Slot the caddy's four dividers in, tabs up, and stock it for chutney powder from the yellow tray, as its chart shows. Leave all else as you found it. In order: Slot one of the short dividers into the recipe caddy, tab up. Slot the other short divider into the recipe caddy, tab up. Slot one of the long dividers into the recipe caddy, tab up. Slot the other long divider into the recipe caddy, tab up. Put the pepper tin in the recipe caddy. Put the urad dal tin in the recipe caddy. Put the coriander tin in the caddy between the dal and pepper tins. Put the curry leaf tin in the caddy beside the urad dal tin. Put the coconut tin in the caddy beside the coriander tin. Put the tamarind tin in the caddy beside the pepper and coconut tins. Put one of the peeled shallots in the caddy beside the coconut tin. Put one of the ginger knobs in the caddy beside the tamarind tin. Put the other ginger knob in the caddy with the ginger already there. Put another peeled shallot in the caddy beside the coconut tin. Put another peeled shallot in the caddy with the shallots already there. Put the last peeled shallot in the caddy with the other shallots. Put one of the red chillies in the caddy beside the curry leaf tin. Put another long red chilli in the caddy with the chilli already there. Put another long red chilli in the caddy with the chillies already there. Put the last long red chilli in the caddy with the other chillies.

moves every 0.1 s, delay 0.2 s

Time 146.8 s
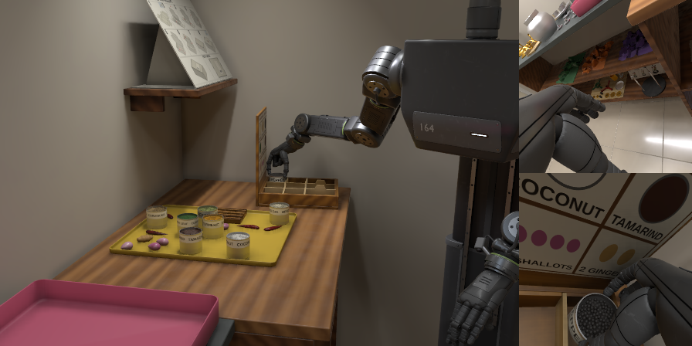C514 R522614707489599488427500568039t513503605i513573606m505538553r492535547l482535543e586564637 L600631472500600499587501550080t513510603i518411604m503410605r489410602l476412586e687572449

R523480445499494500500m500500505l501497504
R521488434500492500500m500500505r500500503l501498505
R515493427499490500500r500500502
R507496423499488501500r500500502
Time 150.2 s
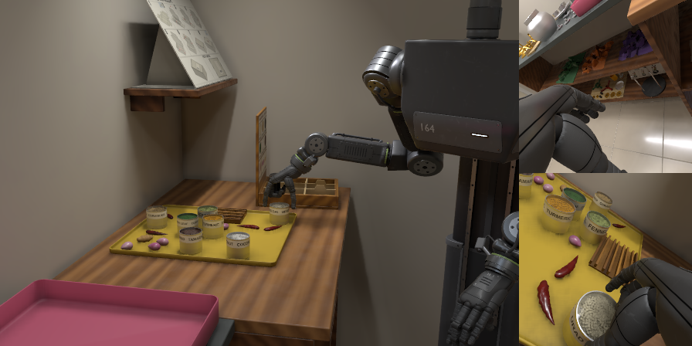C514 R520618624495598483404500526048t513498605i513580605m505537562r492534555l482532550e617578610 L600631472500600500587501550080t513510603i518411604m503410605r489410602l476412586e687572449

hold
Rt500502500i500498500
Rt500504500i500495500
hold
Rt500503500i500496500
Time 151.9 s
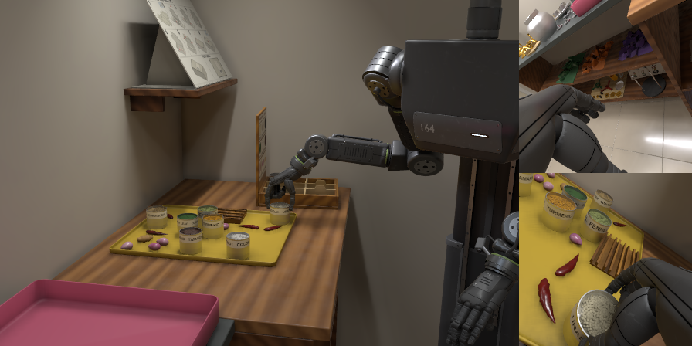C514 R520618624495599483404500526034t513506605i513569605m505537560r492533553l483533548e617577610 L600631472500600500587501550080t513510603i518411604m503410605r489410602l476412586e687572449

R500480507500502500500m500500497r500500498l500500498
R499474522500506500500
R498473538500510500500m500500498r500500498l500500498
R497473553500515500500m500500498r500500498l500501498
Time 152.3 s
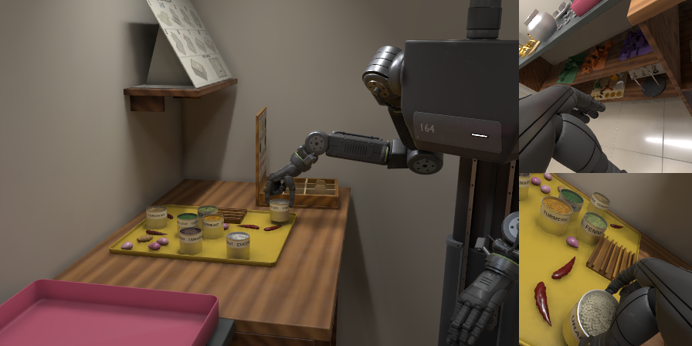C514 R520615625495598483404500528034t513506605i513569605m505537556r492533551l483533546e617577611 L600631472500600500587500550080t513510603i518411604m503410605r489410602l476412586e687572449

R497475562500517500500
R497478568500519500500
R497482570500520500500m500501498r500501499l500501499
R496486571500520500500
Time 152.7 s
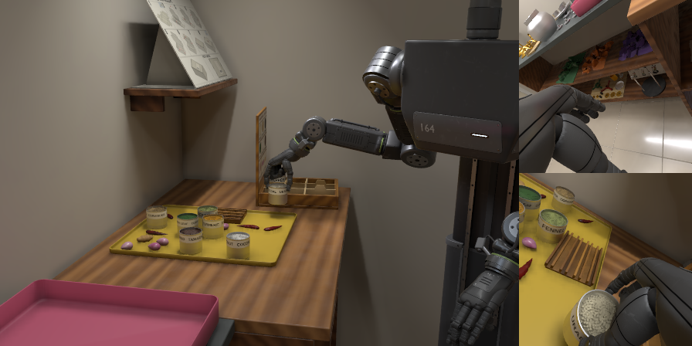C514 R519607641493598484409500542034t513506605i513569605m505537554r492533549l482534544e615574617 L600631472500600500587501550080t513510603i518411604m503410605r489410602l476412586e687572449

R496490570501520500500
R497493562501517500500
R497496551501514500500r499501499
R498497533501510500500
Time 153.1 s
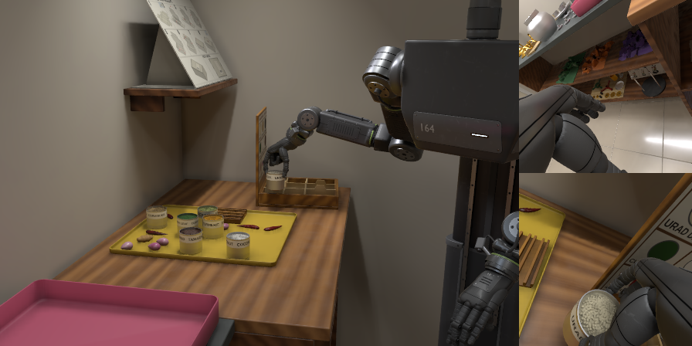C514 R518603663490598485420500560035t513506605i513569605m505538552r492534548l482535543e609571624 L600631472500600500587501550080t513510603i518411604m503410605r489410602l476412586e687572449

R499499518
R500499507
hold
hold
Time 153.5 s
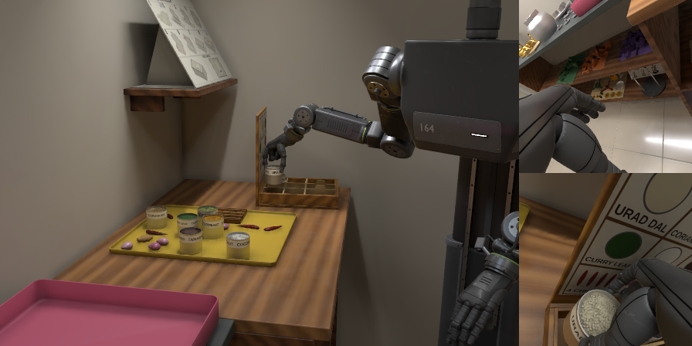C514 R517602674488598487426500568035t513506605i513569605m505538552r491535547l482535543e604570627 L600631472500600499587501550080t513510603i518411604m503410605r489410602l476412586e687572449

hold
R500507499
R500514499
R500518500501500499500
R500517500
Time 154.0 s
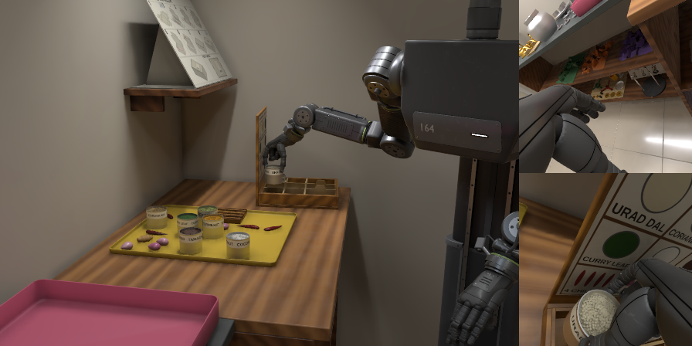C514 R517602674488598487427500568035t513506605i513569605m505538552r491535547l482535543e604570627 L600631472500600499587501550080t513510603i518411604m503410605r489410602l476412586e687572449

R499515499
R500514499
R500513499
R500513500
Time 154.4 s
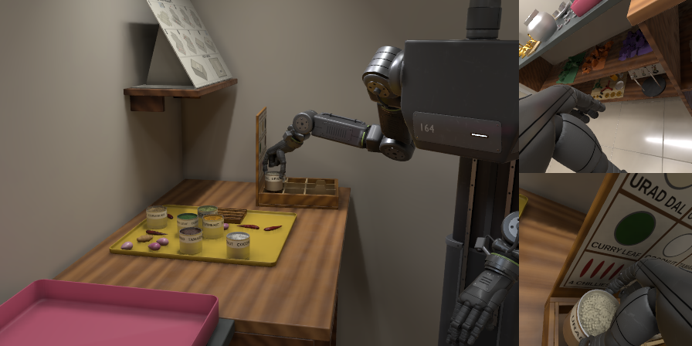C514 R517608674489599488427500568035t513506605i513569605m505538552r491535547l482535543e604571626 L600631472500600499587501550080t513510603i518411604m503410605r489410602l476412586e687572449

R500513500
R500514499
R500514499
R500512499
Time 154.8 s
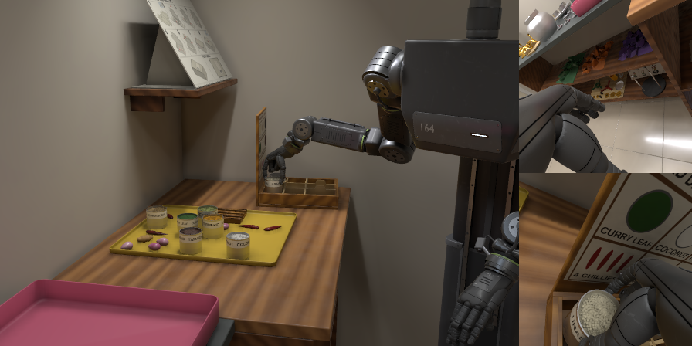C514 R517612674489599488427500568035t513506605i513569605m505538552r491535547l482535543e603573625 L600631472500600499587501550080t513510603i518411604m503410605r489410602l476412586e687572449

R500509500
hold
hold
hold
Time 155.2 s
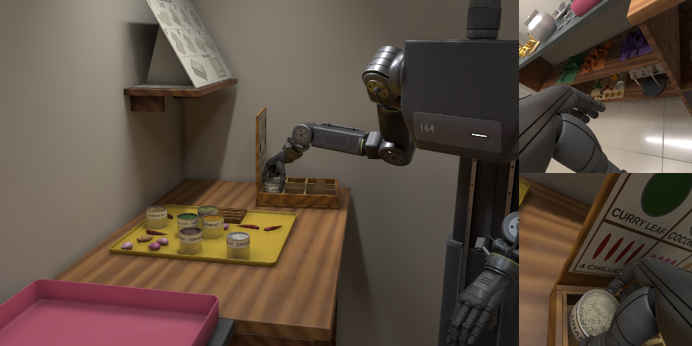C514 R517616674489599488427500568035t513506605i513569605m505538552r491535547l482535543e602574624 L600631472500600499587501550080t513510603i518411604m503410605r489410602l476412586e687572449

R500500499t500512499i501489499r500501500
R500501499t500504500i500496500
R500500499t500499500i500501500r500499500
R500498499t500499500i500501500r500499500
R500490499t500498500i500502500
R501481498t500498500i500502500
R504471490t500494500i500507500m500500502r500500501l500500501
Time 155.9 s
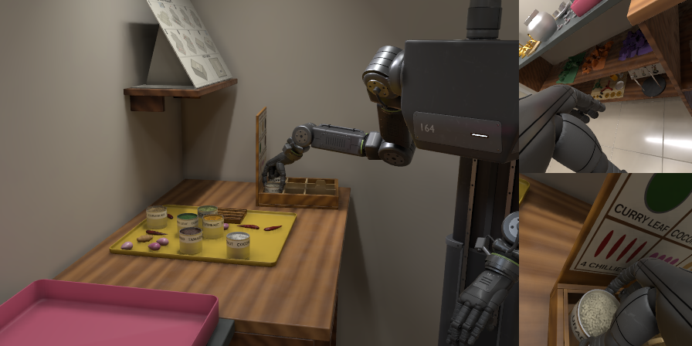C514 R517617674489599488427500568037t512505605i513571605m505538552r491535547l482535543e602574624 L600631472500600499587501550080t513510603i518411604m503410605r489410602l476412586e687572449

R508467478i500507500m500499505r500500503l501498502
R512471461501500499500t500497500r500499503l500499504
R512479446502500498500t501501500m500500505r500499506l500499503
R498487439502501498500m500500505
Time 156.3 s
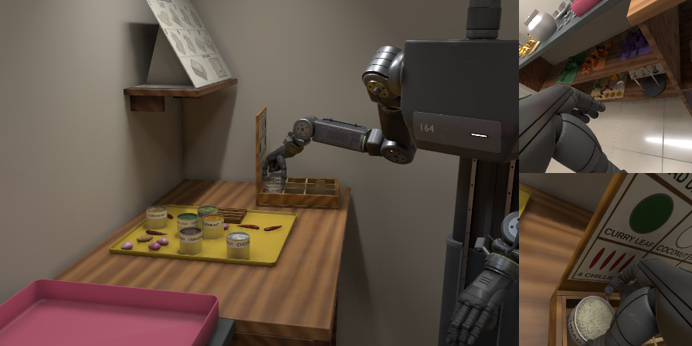C514 R518610672489599488427500568045t512500605i513577605m505538554r491534548l482534544e605573624 L600631472500600499587501550080t513510603i518411604m503410605r489410602l476412586e687572449

R480492439502501498500t500501500l500500501e496505497
R460496446502501498500m500499503r500500502l500500501e478496516
R447499453502501497500e460496523
R439500461m500500501l501500501e447494527
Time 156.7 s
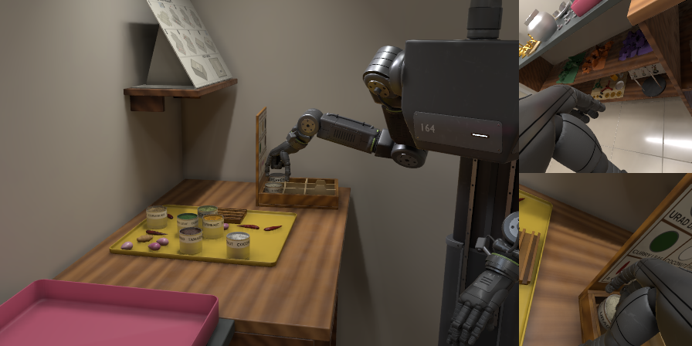C514 R518604655491599491427499569045t513500605i513579605m505537561r492533554l482533547e609575620 L600631472500600499587501550080t513510603i518411604m503410605r489410602l476412586e687572449

R435500465502500498500l501500501e437492526
R433500468502500498500l500500501e432483529
R433500469502501498500l500500501e428475529
R433501470502501498500l500500502e425470524
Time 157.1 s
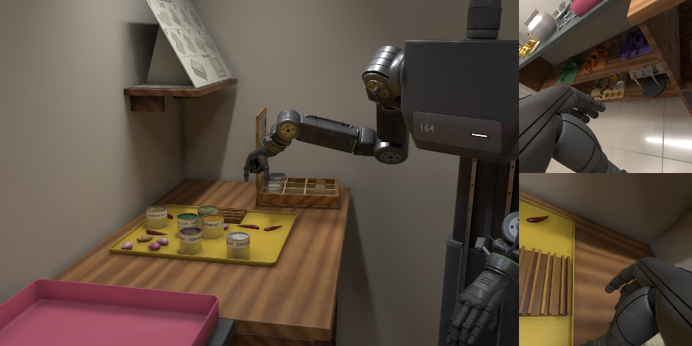C514 R501604642494600493428500569045t513500605i513579605m505537562r492533555l482533548e596573627 L600631472500600499587501550080t513510603i518411604m503410605r489410602l476412586e687572449

R432501470502501499500e422462520
R432501470502501499500e420460511
R433500470502501499500e418455503
R433500470502501498500e419459491
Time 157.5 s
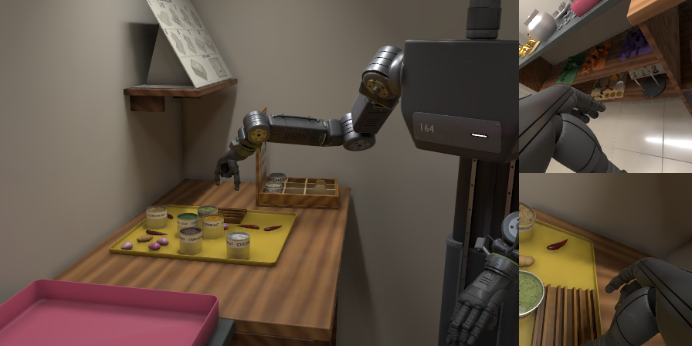C514 R480605633496600495428501570045t513500605i513579605m505537562r492533555l482533550e573565636 L600631472500600499587501550080t513510603i518411604m503410605r489410602l476412586e687572449

R434499471e422463481
R437499473502500499500
R442498476502501499500e437475467
R448496481502501500500e448489463
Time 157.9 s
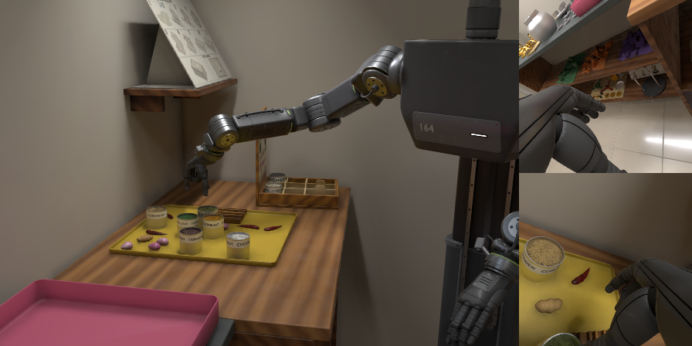C514 R459606623499600497429501570045t513500605i513579605m505537562r492533555l482533550e547552635 L600631472500600499587501550080t513510603i518411604m503410605r489410602l476412586e687572449

R454495484502501500500e460504460
R465496487
R479498489
R490499492
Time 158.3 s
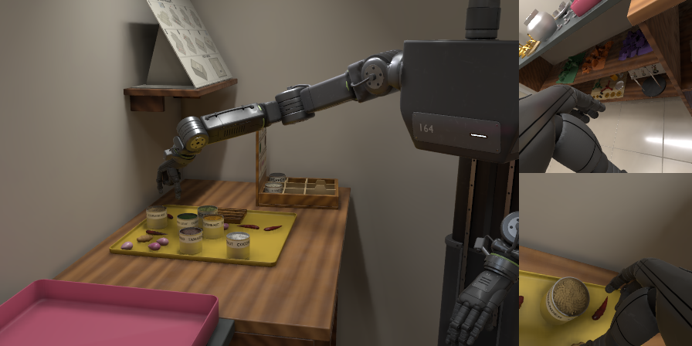C514 R441606617500600500430500571045t513500605i513579605m505537562r492533555l482533550e529548624 L600631472500600499587500550080t513510603i518411604m503410605r489410602l476412586e687572449

hold
hold
R501499499 L501500500
hold
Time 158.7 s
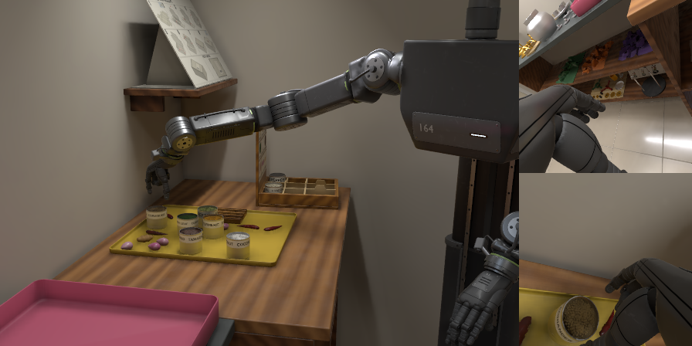C514 R436606614500600500430500571045t513500605i513579605m505537562r492533555l482533550e525550618 L600631472500600499587500550080t513510603i518411604m503410605r489410602l476412586e687572449

hold
hold
R503498499
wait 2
R502498500
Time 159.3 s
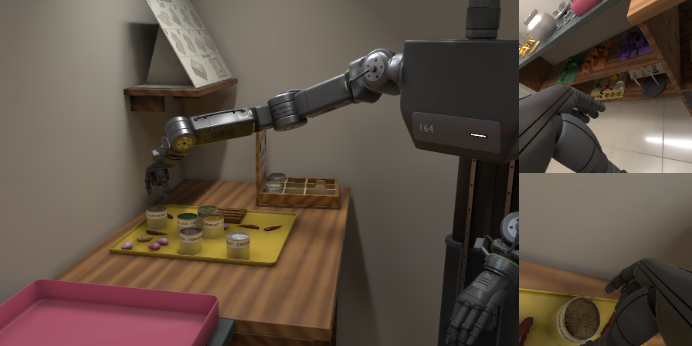C514 R436606614500600500430500571045t513500605i513579605m505537562r492533555l482533550e525550618 L600631472500600500587500550080t513510603i518411604m503410605r489410602l476412586e687572449

hold
hold
R498510502t500498500i500502500
R495522505
R495529504
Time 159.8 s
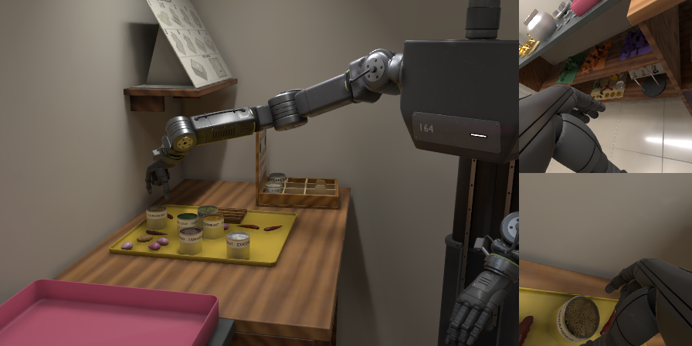C514 R436606614500600500430500571045t513500605i513579605m505537562r492533555l482533550e525550618 L600631472500600500587500550080t513510603i518411604m503410605r489410602l476412586e687572449

R497528502
R500523501
R502518500
R502511500
